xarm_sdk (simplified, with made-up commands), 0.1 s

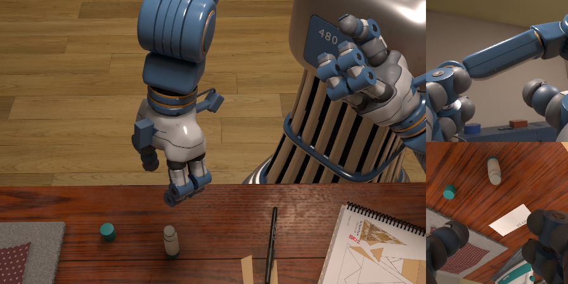R 671 30 979, 26 8 -96, 6 99 10, 46, tips 0 -35 116, 15 33 118, -15 33 118. L 450 133 1134, 32 -69 65, -91 -42 0, 41, tips 0 33 116, 15 -31 117, -15 -31 117. Camera 868 326 1501, -43 -44 -79, -71 70 0
right.set_servo_cartesian([671.0, 30.2, 979.3, 174.0, 14.6, 175.3])
right.set_gripper_position(340)
right.move_thumb(0.0, -35.0, 116.0)
right.move_index(15.3, 33.4, 117.5)
right.move_middle(-15.3, 33.4, 117.5)
left.set_servo_cartesian([450.0, 133.2, 1134.1, -0.1, -49.8, 114.8])
left.set_gripper_position(305)
left.move_thumb(0.0, 32.8, 115.7)
left.move_index(15.2, -30.9, 117.3)
left.move_middle(-15.2, -30.9, 117.3)

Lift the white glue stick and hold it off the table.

right.set_servo_cartesian([671.5, 30.2, 976.9, 174.0, 14.6, 175.3])
right.set_gripper_position(345)
right.move_thumb(0.0, -35.3, 116.1)
right.move_index(15.3, 33.6, 117.0)
right.move_middle(-15.3, 33.6, 117.0)
left.set_servo_cartesian([450.5, 133.2, 1131.7, 0.0, -49.9, 114.7])
left.set_gripper_position(309)
left.move_thumb(0.0, 33.0, 116.3)
left.move_index(15.2, -31.9, 117.9)
left.move_middle(-15.2, -31.9, 117.9)
